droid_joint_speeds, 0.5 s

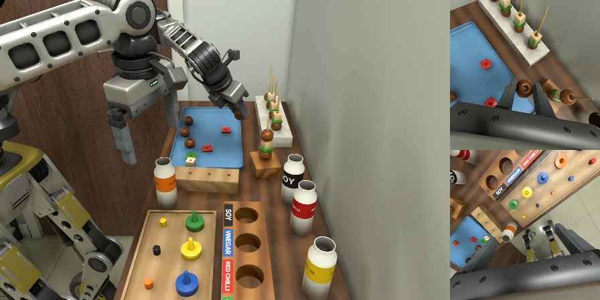R joints 112 25 -92 76 -70 97 -113, 497 -100 260, 1 9 -100, -24 -97 -9, 110. L joints 97 36 -98 85 -118 95 104, 572 275 144, 32 47 -82, 83 -56 0, 31. Torso joints 388. Base. Camera 743 -558 551, -21 82 -53, 97 25 0

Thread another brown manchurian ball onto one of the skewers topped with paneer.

[0.00, 0.00, 0.00, 0.00, 0.00, 0.00, 0.00, 0.00, 0.17, 0.30, 0.11, -0.28, 0.09, -0.41, -1.14, 0.75, 0.000, 0.000, 0.000, 0.000]
